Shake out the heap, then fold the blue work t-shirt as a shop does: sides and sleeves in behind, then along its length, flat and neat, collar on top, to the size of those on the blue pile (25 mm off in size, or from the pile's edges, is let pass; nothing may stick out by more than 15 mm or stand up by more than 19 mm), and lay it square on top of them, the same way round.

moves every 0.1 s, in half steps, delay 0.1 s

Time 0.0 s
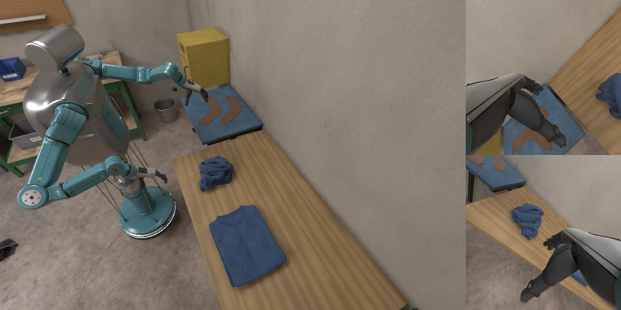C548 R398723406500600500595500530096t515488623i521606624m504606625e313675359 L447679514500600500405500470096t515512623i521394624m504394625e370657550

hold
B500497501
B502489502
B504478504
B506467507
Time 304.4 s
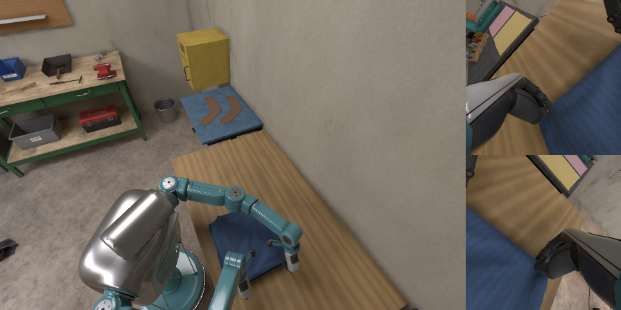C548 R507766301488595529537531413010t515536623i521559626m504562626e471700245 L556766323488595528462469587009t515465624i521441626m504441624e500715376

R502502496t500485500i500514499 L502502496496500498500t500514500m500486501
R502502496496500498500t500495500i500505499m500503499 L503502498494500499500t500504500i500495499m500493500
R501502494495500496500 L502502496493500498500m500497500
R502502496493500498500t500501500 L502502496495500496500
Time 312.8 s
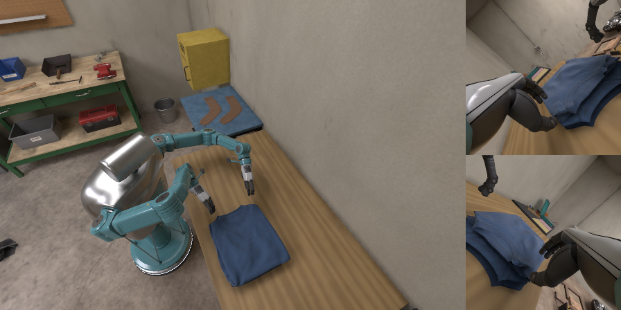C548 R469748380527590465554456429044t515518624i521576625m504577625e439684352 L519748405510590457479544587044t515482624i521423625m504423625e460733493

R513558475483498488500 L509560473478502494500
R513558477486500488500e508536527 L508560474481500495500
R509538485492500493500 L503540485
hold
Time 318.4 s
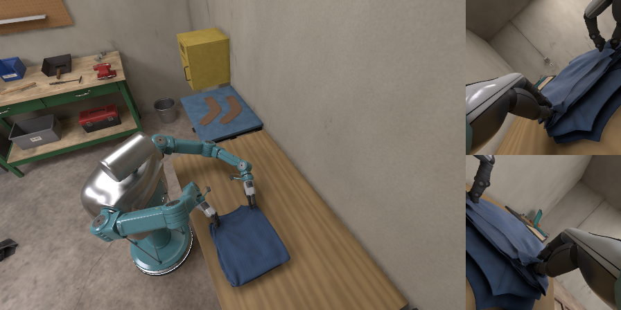C548 R477762368535582455551443435000t515536625i521551625m502549626e443694349 L522763393513582444481557580000t514464626i518450625m505453626e459744483

hold
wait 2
Lm501512492
hold
R498498504 L498498501
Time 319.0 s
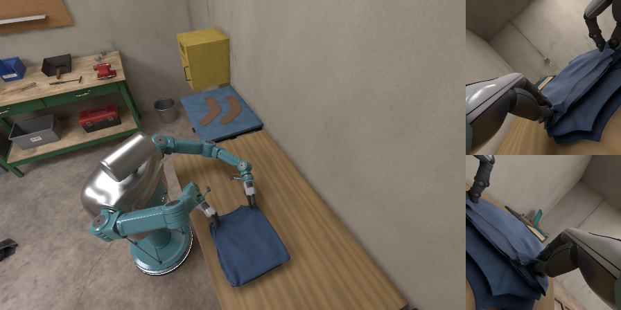C548 R477762367535582455551443435000t516536625i521550625m504549626e443694349 L522763393513582444481557580000t516463626i521450625m504455625e459744483

R498496507 L498496504
R498494507 L498494507
R498496507 L496494505
R498496507e497492510 L498496504
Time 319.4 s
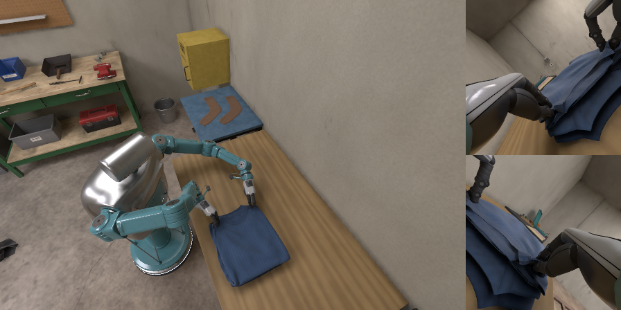C548 R477762369535582455551443435000t516536625i521550625m504549626e443694349 L522762393513582444481557580000t516463626i521450626m504455625e459744484

R498498507 L498498504
R498498507 L498500507
R495500506 L498500507
R495500506 L498500507
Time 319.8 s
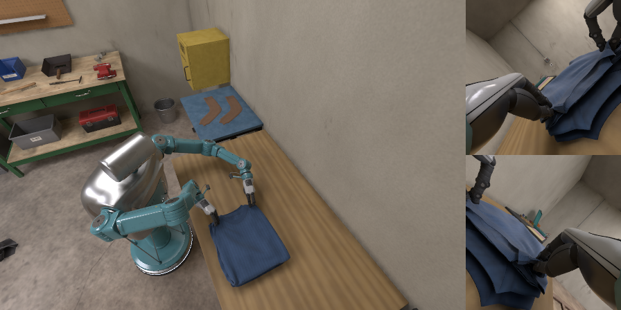C548 R476761370535582455551443435000t516536625i521550625m504549626e442693351 L521761395513582444481557580000t516463626i521450626m504455625e458744486

R496502508 L496500505
R496502508e499498511 L496500505
R496500508e497494512 L498500507
R496500508 L498500507
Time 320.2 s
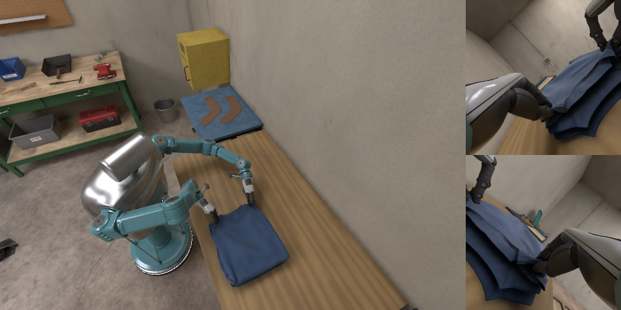C548 R476761372535582455551443435000t516536625i521550625m504549626e442693353 L521761396513582444481557580000t516463626i521450626m504455625e458744487

R496500508 L498500507
R496502508 L498502507
R498500507 L496502508
R498500504
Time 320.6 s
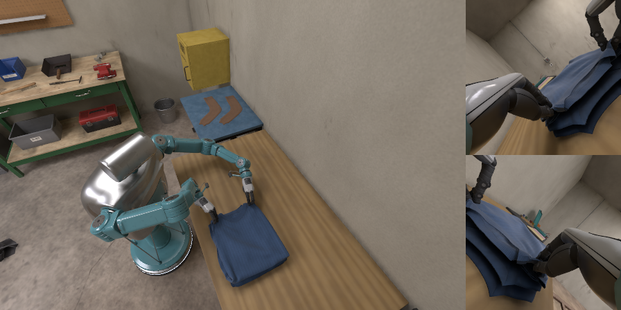C548 R475761373535582455551443435000t516536625i521550625m504549626e442693355 L520762397513582444481557580000t516463626i521450626m504455625e457744489

R498500501
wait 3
L500500503
R498502501
L498502504
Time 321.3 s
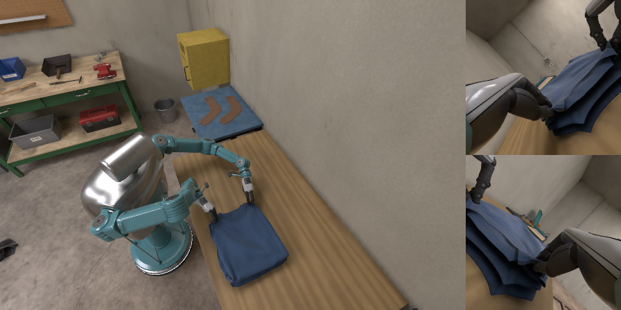C548 R475761373535582455551443435000t516536625i521550625m504549626e442693355 L520762398513582444481557580000t516463626i521450626m504455625e457744489

R500504503 L498502504
L498502504
R500502503 L498502504
R498502501 L498504504
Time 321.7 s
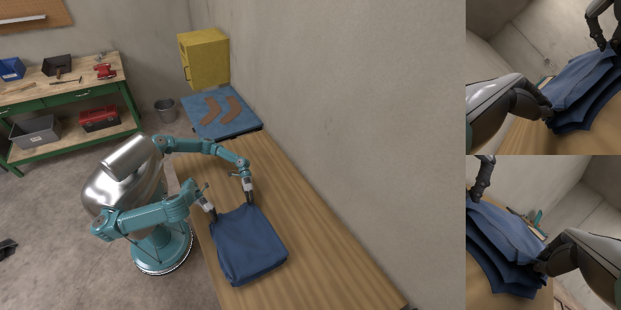C548 R475762374535582455551443435000t516536625i521550625m504549626e442694355 L520762398513582444481557580000t516463626i521450626m504455625e457744490

R498502501 L498502504
L500502503
hold
hold
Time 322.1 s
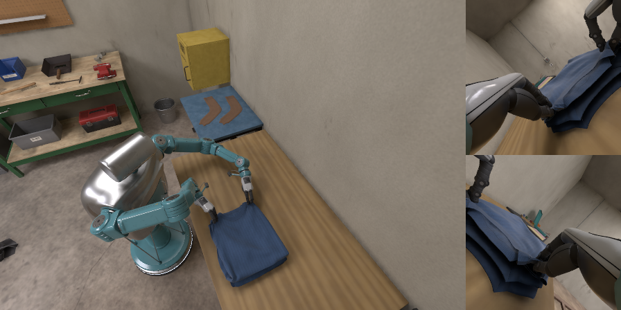C548 R474762374535582455551443435000t516536625i521550625m504549626e442694355 L519763399513582444481557580000t516463626i521450626m504455625e456745490

hold
Rt504536481i497477488m501488492 L500500497t504462480i497523488m501508495
R503500498t501515493i499496497m500504498 Lt501483492i499504497m500492499
Rt499489499i500518500m500524501 L502500496t499510498i500483500m500478501
R504498495t499480500i500524501m500525500 L501500494t499521499i499477500m500475501
R504498495t500476500i500523499m501521499 L501500494t499526500i500477499m500480500
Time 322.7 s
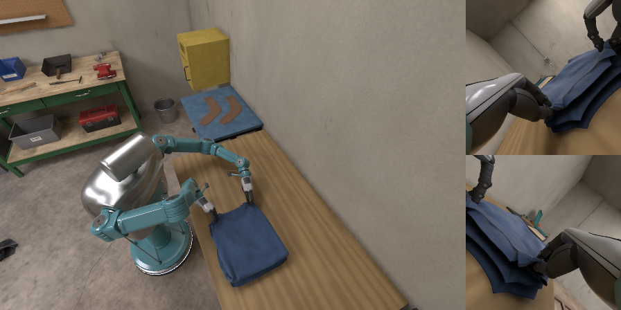C548 R475762374535582455551443435003t515537623i521554625m504556626e442694355 L519763399513582444481557580000t516460624i521446625m504447624e456745490

R504498495t500486500i500514499 L501498494t500515501m500487500
R503498498t500496500i500505500m501503500 L502498496t500505500i500495500
R503498498 L502498496
R502498496 L502498496t500499500
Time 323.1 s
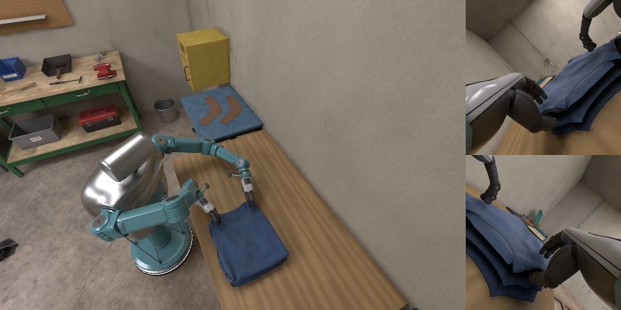C548 R476762373535582455551443435046t515516624i521577625m505577625e442693354 L520762398513582444481557580045t515484624i521423625m504424625e457745489

R502498496t500501500 L501498494
R502496496 L501498494
R503496498
R503496498 L500498497
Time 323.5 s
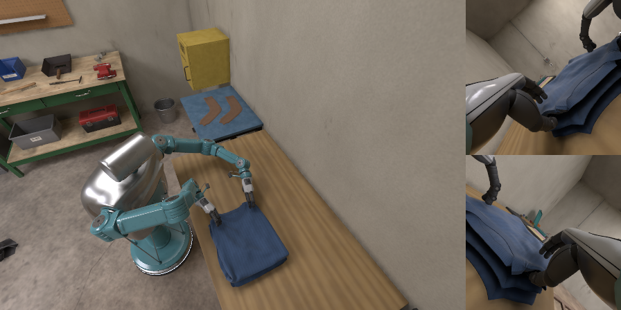C548 R476761372535582455551443435045t515517624i521576626m505576626e442693353 L520762397513582444481557580044t515483624i521423626m504424625e457745488

R503496498 L500496497
R502496496 L501496494
R502496496
L500498497
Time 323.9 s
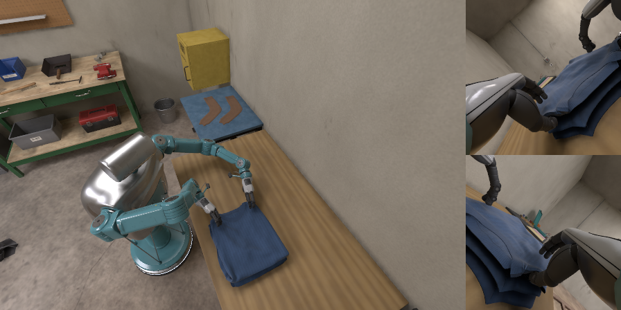C548 R477761371535582455551443435045t515517624i521576626m505576626e442692353 L520761396513582444481557580044t515483624i521423626m504424625e458744487

hold
hold
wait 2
R496502505 L498502507
R493502510 L497502512
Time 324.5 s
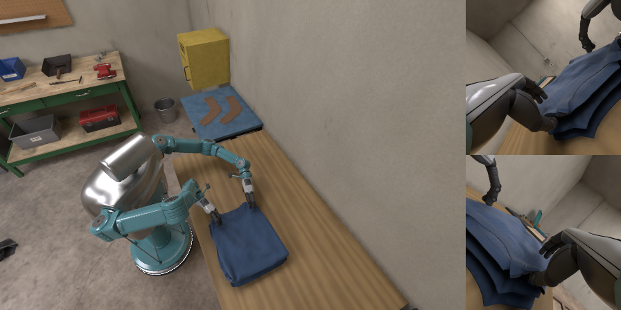C548 R477760371535582455551443435045t515517624i521576626m505576626e442692352 L520761395513582444481557580044t515483624i521423626m504424625e458744487

R491502515 L497502515
R491502515e496496518 L497502515
R491502515e496496521 L495502514
R491500515e497496515 L494502515
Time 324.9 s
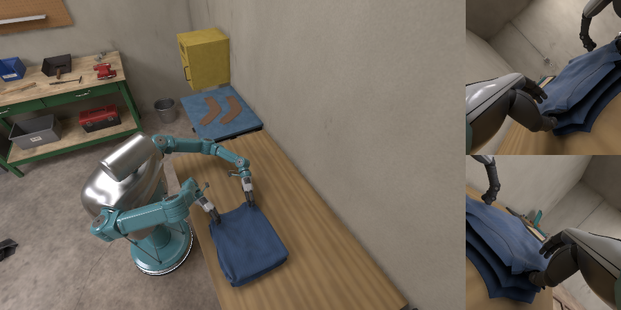C548 R475761374535582455551443435045t515517624i521576626m505576626e442692355 L519762398513582444481557580044t515483624i521423626m504424625e457745489

R490500513e497498515 L494502515
R491500512e497498512 L497500515
R490502513e496500518 L495502514
R491504512e497500515 L497504512
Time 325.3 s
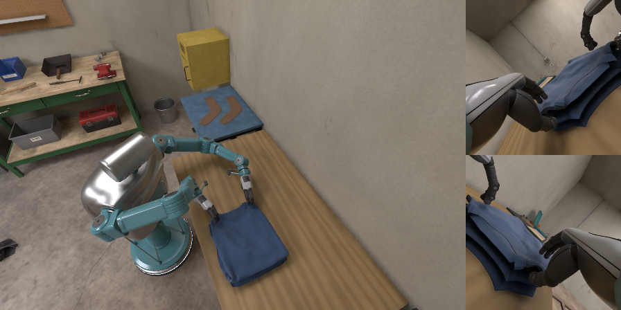C548 R473761377535582455551443435045t515517624i521576626m505576626e441692359 L518762402513582444481557580044t515483624i521423626m504424625e455745493

R496500508 L497502510
hold
hold
R500502500
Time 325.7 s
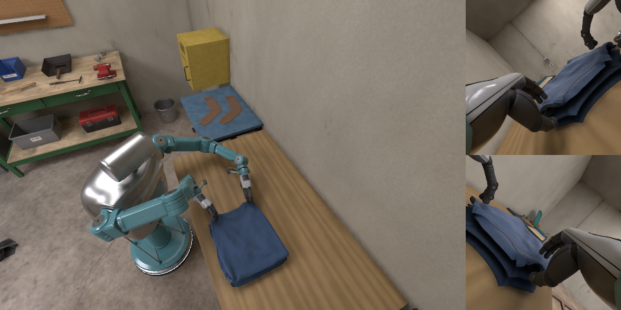C548 R472761378535582455551443435045t515517624i521576626m505576626e440692360 L518762403513582444481557580044t515483624i521423626m504424625e454745494

hold
hold
R497472500508502507500 L503470500510498503500
R496446498517506512500 L504440502519494505500
R496434495522508516500 L506426501525492506500e532422506
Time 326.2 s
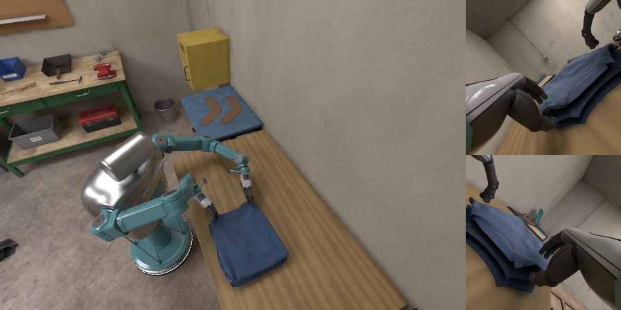C548 R472758378532585458552447433044t515517624i521576626m505576626e440690359 L518758404513585448480553582044t515483624i521423626m504424625e455743494

R499440496522508516500 L507434500529492508500
R501442492525508516500e496478435 L512438496530494510500
R500442487529510518500e492478428 L514440489531494511500
R503444480530510520500e485470431 L517442482534494512500
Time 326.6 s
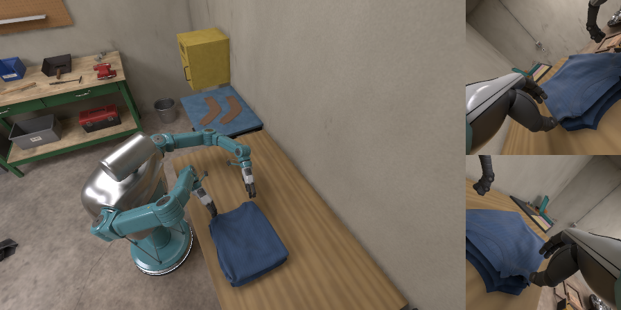C548 R471743377518595475552470420044t515517624i521576626m505576626e439681342 L520743403508595470472531591044t515483624i521423626m504424625e464723489

R506446478532508518500e475460438 L517444477534494512500
R508448474531508517500e470458438 L521446471534494512500
R507450470529508518500e468462442 L523450467534492512500
R507456470528508516500e468468449 L523456465530494510500
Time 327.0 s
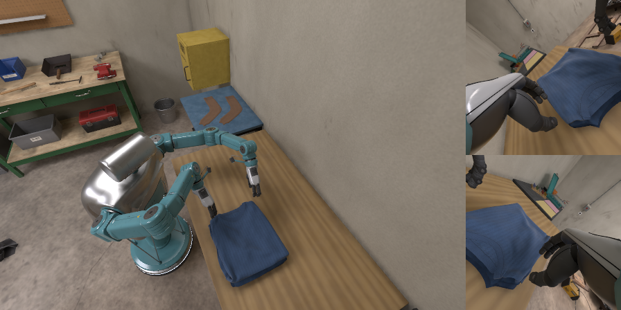C548 R471734373505600494550492414044t515517624i521576626m505576626e434675332 L524734400501600492466508594044t515483624i521423626m504424625e468712477

R508464471525508513500e476482456 L522464466526496508500
R509470473521506511500e483494458 L521470469523496507500
R506476475517504509500e484494467 L516476472519496505500
R506482478515504509500e482488476 L505486484512496503500
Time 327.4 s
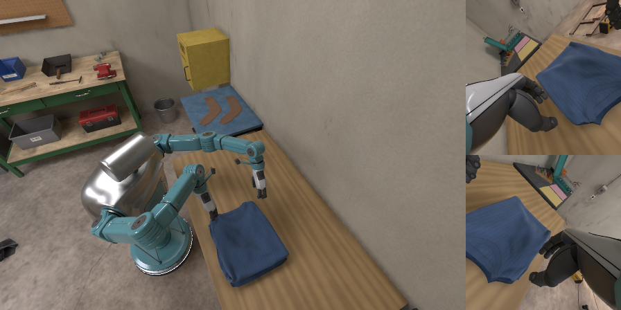C548 R472726368495599513545514412044t515517624i521576626m505576626e428670320 L528725393494599512463487592044t515483624i521423626m504424625e466694444

R507482480512504509500e485492481
R508480481513504507500e489498479
R505488486509504505500
hold
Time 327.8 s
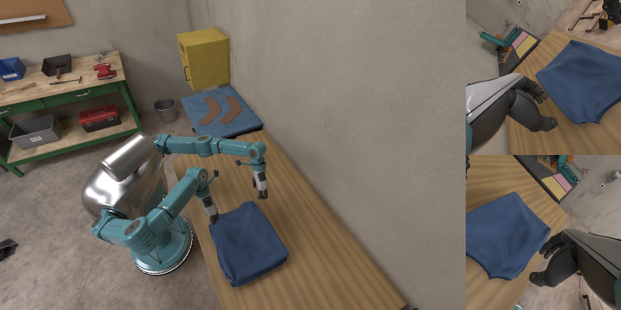C548 R474722364490597522541524412044t515517624i521576626m505576626e426669316 L528725392493599514462485591044t515483624i521423626m504424625e464693439

hold
R501500502500500500500
hold
hold
R496506511495498496500 L500504507495502496500
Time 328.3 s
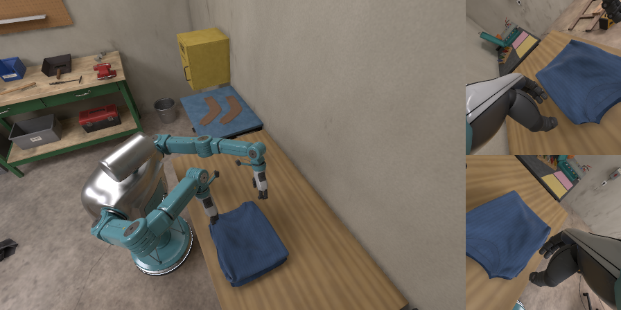C548 R474722364490597522541524412044t515517624i521576626m505576626e426670316 L528725392493599514462485591044t515483624i521423626m504424625e464693439

R493514523487496493500 L492510519488502494500
R492518532484496492500 L486516528485502494500
R490518533483496491500 L482518529484504495500
R487526535479494486500 L480524526478506494500
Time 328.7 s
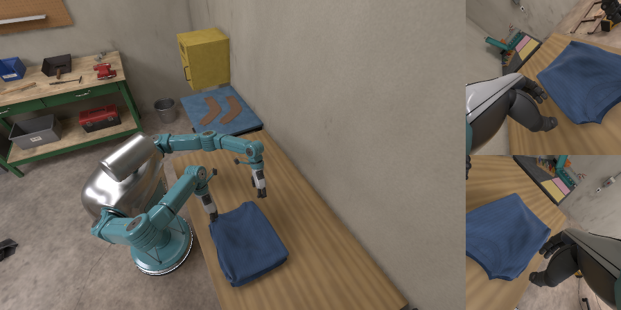C548 R472725369494599513544514412044t515517624i521576626m505576626e427668323 L527727396498600507463493593044t515483624i521423626m504424625e469701461

R486536541473492485500 L479532531474506492500
R487542543469490483500 L480538536471506492500
R490546536469490483500 L482542529470506490500
R491548527471492482500 L484544522470506490500
